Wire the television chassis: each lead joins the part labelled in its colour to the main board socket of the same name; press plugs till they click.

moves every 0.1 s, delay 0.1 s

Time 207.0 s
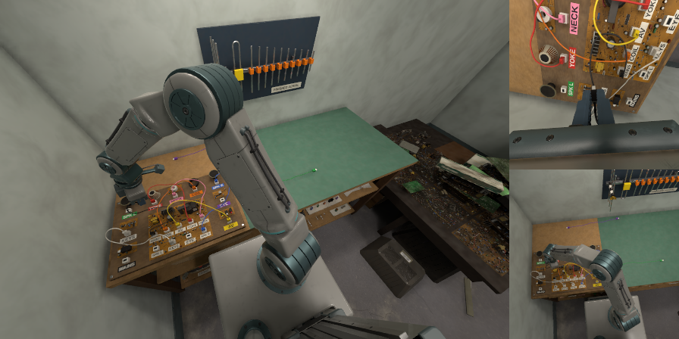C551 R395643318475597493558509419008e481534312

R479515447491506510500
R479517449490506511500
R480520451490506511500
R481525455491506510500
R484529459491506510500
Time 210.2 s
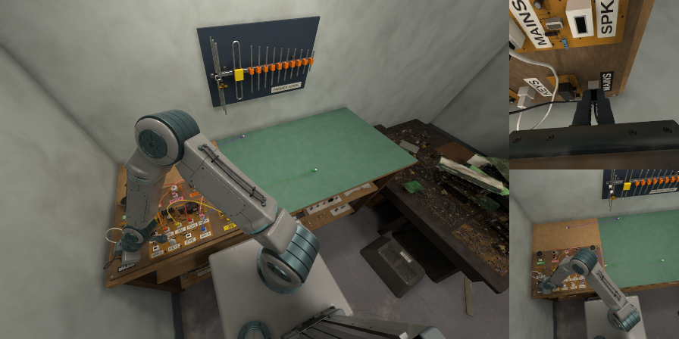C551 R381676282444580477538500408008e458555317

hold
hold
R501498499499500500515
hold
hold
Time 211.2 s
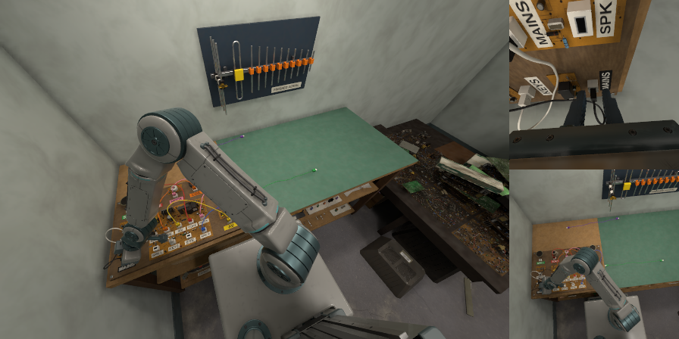C551 R383674282444580476538499408023e460554318

R516478508493505497500
R517475509489508495500
R515474509486510494500
R514476509485511494500
R514477510484512494500
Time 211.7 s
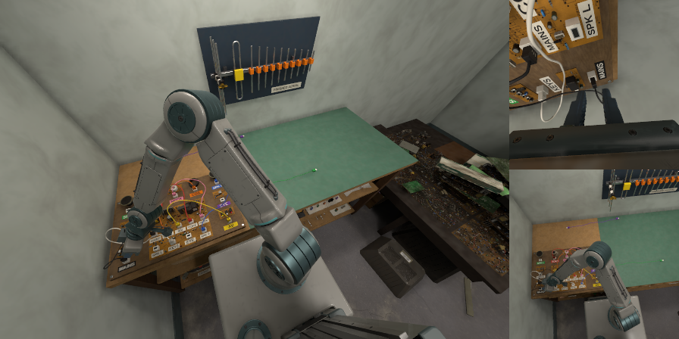C551 R391661287447579468522476405023e474549329

R517481511484512493500
R520485514484512493500
R522490516485512492500
R523493517485512492500
R524496517486512492500
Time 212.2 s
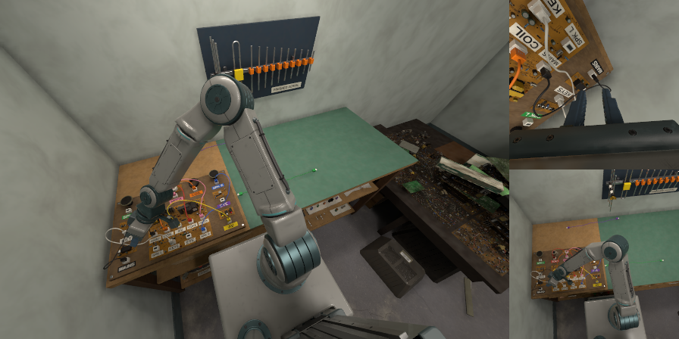C551 R401655295449576459497451413023e489549340

R525497517486512492500
R525499517486513492500
R525500518486513491500
R526500519486513491500
R526500519486513491500
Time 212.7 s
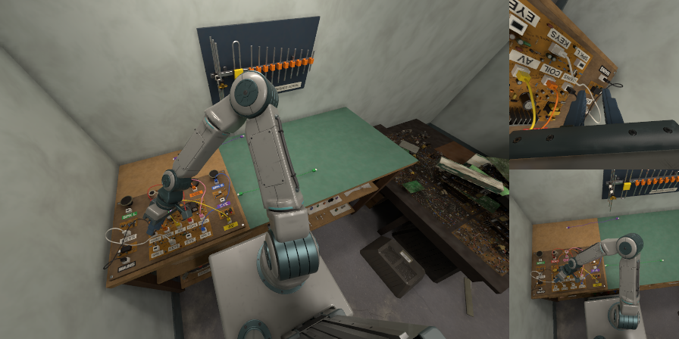C551 R412654303451573453472436429023e504551348

R526501519487513491500
R526501518487513491500
R527501518487513491500
R528500519487513491500
R527500520488514490500
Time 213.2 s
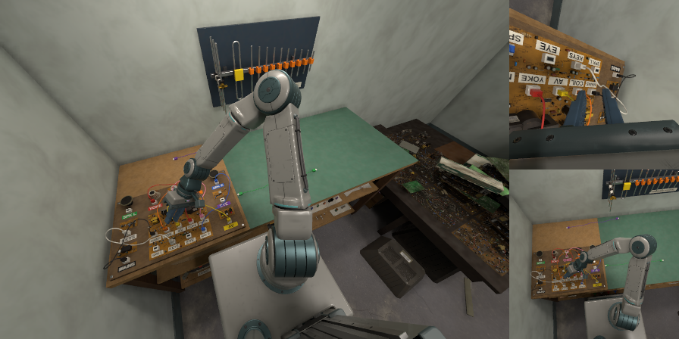C551 R427654313450569448445428457023e517552351

R527500519489514490500e519492494
R527500519489514490500e518492493
R528500520488514491500e518493494
R528500520488514491500e518494494
R528501519489514491500
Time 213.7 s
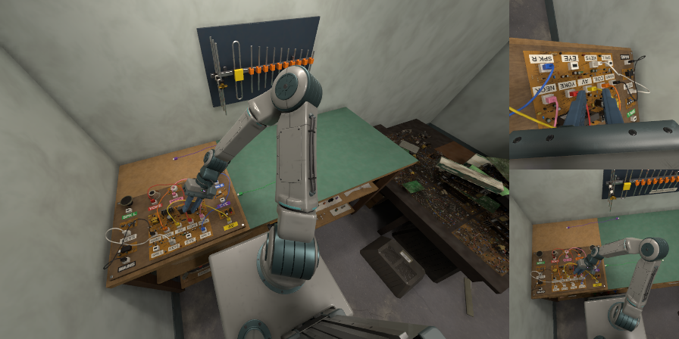C551 R440654323449567447426434487023e527548348

R528501520489515490500
R529500520489515490500
R529500521489515491500
R529500520489515491500
R529501520490516491500
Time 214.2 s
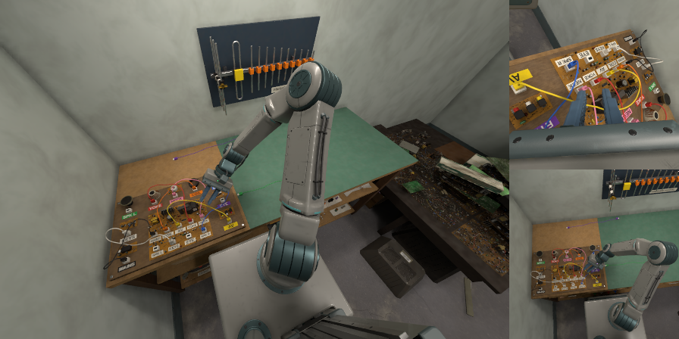C551 R453654332446566448418445516023e535545344

R529500521490516492500
R529500520490516492500
R530500521490516492500
R530501521490516493500
R530502521490517493500
